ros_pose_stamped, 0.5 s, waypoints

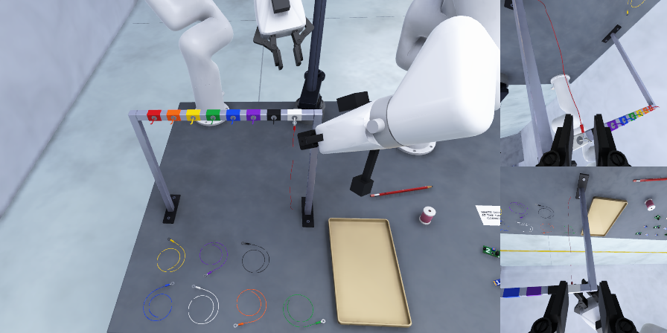R 258 -29 377, 61 33 -72, -40 91 9, 32. L 462 63 339, -32 -70 -64, 71 -62 32, 21. Camera 938 98 796, -63 -22 -75, -26 96 -6
right_pose: {position: {x: 0.2582, y: -0.0287, z: 0.3769}, orientation: {x: -0.174, y: 0.911, z: 0.115, w: 0.355}}
right_gripper: {position: 0.0320}
left_pose: {position: {x: 0.4624, y: 0.0627, z: 0.3395}, orientation: {x: 0.850, y: 0.313, z: -0.298, w: 0.300}}
left_gripper: {position: 0.0215}

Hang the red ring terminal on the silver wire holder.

right_pose: {position: {x: 0.2582, y: -0.0286, z: 0.3770}, orientation: {x: -0.174, y: 0.911, z: 0.115, w: 0.355}}
left_pose: {position: {x: 0.5059, y: 0.1224, z: 0.3592}, orientation: {x: 0.850, y: 0.313, z: -0.299, w: 0.300}}
left_gripper: {position: 0.0508}
